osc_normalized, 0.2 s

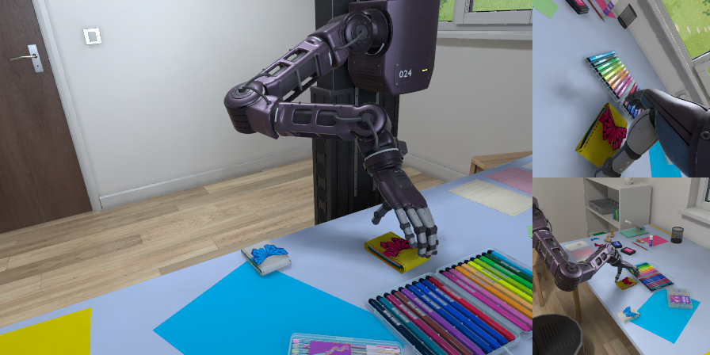R 436 -322 38, 3 -17 -99, 100 5 2, 81, tips 13 -22 97, 18 100 98, 3 101 99, -11 101 95, -23 94 81. Camera 858 -744 408, -84 36 -40, 43 90 -8

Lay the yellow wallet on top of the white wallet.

[0.000, 0.000, 0.000, 0.000, 0.000, 0.000, -1.00, 0.000, 0.000, 0.000, 0.000, 0.000, 0.000, 0.000, 0.000, 0.000, 0.000, 0.000, 0.000, -0.004, 0.012, -0.015]
